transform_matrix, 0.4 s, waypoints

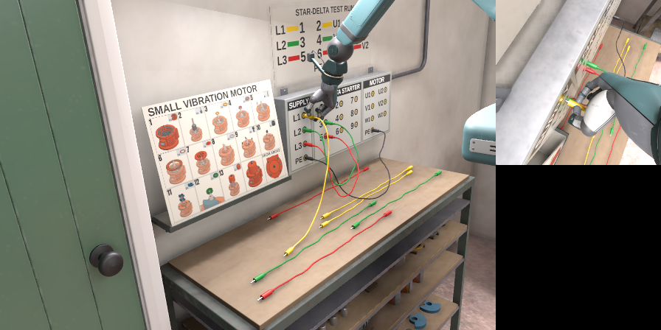R 655 51 1165, 41 59 -69, 3 -77 -64, 0, tips 18 37 106, 20 57 109, 6 45 62. Camera -183 1025 1472, 72 -61 -33, -66 -74 -9
matrix: 0.912 0.025 0.408 0.655 -0.245 -0.766 0.594 0.051 0.328 -0.642 -0.693 1.165; gripper: 0.000; thumb: 0.018 0.037 0.106; index: 0.020 0.057 0.109; middle: 0.006 0.045 0.062

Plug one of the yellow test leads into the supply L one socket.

matrix: 0.909 0.021 0.416 0.665 -0.252 -0.767 0.590 0.053 0.331 -0.641 -0.692 1.167; thumb: 0.020 0.051 0.097; index: 0.022 0.041 0.097; middle: 0.006 0.045 0.063
